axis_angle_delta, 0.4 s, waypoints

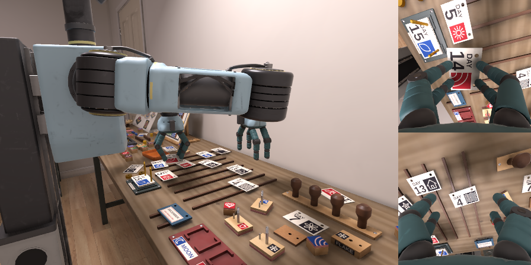R 513 -89 126, 0 0 -100, -18 -98 0, 94, tips 19 -55 131, 19 55 131, -19 56 131, -19 -55 131. L 284 45 116, 0 0 -100, 98 -21 0, 38, tips 19 27 131, 19 -27 131, -19 -27 131, -19 27 131. Base. Camera 22 -666 357, 45 87 -22, 88 -46 -4

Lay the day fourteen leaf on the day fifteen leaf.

right position: -0.1 0.0 0.0; rotation: -0.39 -0.37 -0.84 0.9; gripper: 9.4; thumb: 0.0 0.0 0.0; index: 0.0 0.0 0.0; middle: 0.0 0.0 0.0; ring: 0.0 0.0 0.0
left position: 0.0 0.0 0.0; rotation: -0.10 0.52 -0.85 0.3; gripper: 2.3; thumb: 0.0 -0.7 -0.2; index: 0.0 1.0 -0.2; middle: 0.0 1.0 -0.2; ring: 0.0 -1.0 -0.2
base: 0.0 -0.2 11.5
